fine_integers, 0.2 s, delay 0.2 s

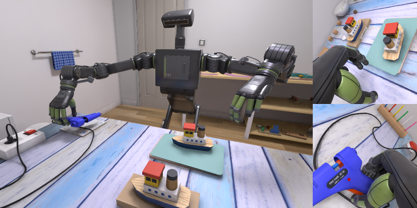R 610 -358 60, -2 0 -100, 97 24 -2, 39, tips 18 11 124, 21 64 125, 3 66 126, -13 68 122, -27 66 109. L 512 331 153, 1 0 -100, -77 64 -1, 58, tips 15 -10 125, 24 -84 126, 6 -83 126, -10 -41 66, -21 -39 60. Base. Camera 1061 222 370, -88 -32 -34, -34 94 0
60969,-35838,6030,-19261,-24596,248,3926,1788,1052,12446,2136,6390,12509,332,6565,12570,-1300,6829,12226,-2698,6603,10879,51214,33141,15284,-13372,28362,-124,5821,1520,-1010,12460,2381,-8370,12577,600,-8292,12563,-1003,-4063,6561,-2115,-3939,5991,0,0,0

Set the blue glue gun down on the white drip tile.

61007,-35832,4795,-19296,-24598,282,2465,1588,2651,12246,2136,5690,12309,340,6065,12470,-1288,6678,12190,-2699,6609,10878,51187,33174,15288,-13378,28361,-130,5818,1536,-1005,12457,2384,-8365,12580,599,-8256,12497,-1006,-4065,6514,-2162,-3943,5909,-4,22,1
